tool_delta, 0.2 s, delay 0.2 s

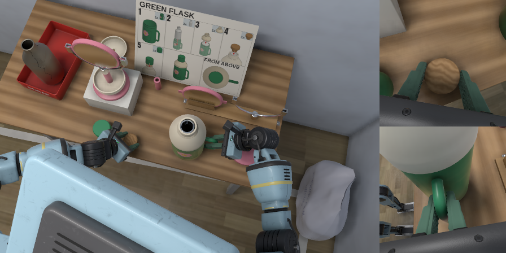R 70 1171 301, -72 69 13, 19 1 98, 14. L -217 1244 328, 39 83 41, 71 2 -71, 50. Base. Camera 2024, 0 96 29, 100 0 0

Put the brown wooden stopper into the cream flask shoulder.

R500500500500500500487 L538504454500500500490 B500500500
